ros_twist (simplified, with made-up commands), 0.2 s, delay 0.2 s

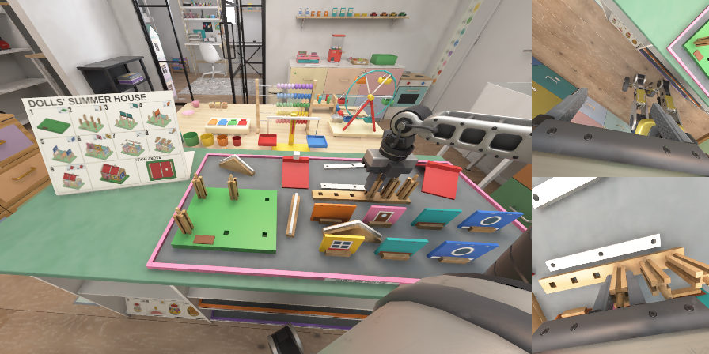R 325 -493 61, 0 0 -100, -48 -88 0, 21. L 243 323 318, 0 0 -100, 0 -100 0, 110. Base. Head -25 42. Camera 116 -35 444, 67 -32 -67, -42 -91 0

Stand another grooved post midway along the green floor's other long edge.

right_twist: {linear: {x: 0.000, y: 0.000, z: 0.092}, angular: {x: 0.00, y: 0.00, z: 0.00}}
right_gripper: {position: 0.000}
left_twist: {linear: {x: 0.000, y: 0.000, z: 0.000}, angular: {x: 0.00, y: 0.00, z: 0.00}}
left_gripper: {position: 0.110}
cmd_vel: {linear: {x: 0.000, y: 0.000}, angular: {z: 0.00}}
head: {pan: 0.00, tilt: 0.00}
